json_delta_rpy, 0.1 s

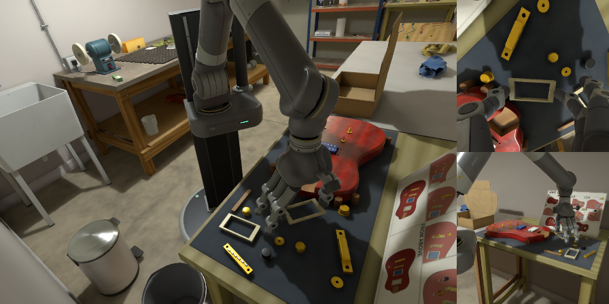R 623 98 916, 2 1 -100, 3 -100 -1, 87, tips 0 -58 176, 30 97 175, 0 52 178, -30 98 175. Base. Camera 995 -121 1386, -81 13 -58, 24 96 -11

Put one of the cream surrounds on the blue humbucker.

{"arm": {"position": {"x": -1.9, "y": 1.7, "z": 8.6}, "rotation": {"roll": 0.4, "pitch": -1.6, "yaw": 3.8}, "grip": 0.47, "ring": {"ring_x": 0.0, "ring_y": -1.2, "ring_z": 0.3}}}
